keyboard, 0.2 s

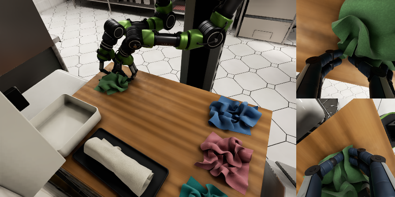R -247 584 771, 0 100 2, 86 -1 52, 10, tips 0 -14 144, 12 14 146, -12 14 145. L -147 583 721, 2 100 -1, -94 2 34, 12, tips 0 14 145, 12 -14 146, -12 -15 146. Base. Camera 600, -5 72 69, 100 7 0

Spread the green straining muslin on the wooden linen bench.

R> z3 thumb 0 2 -1 index 0 -2 0 L> a2 r1 s2 z3
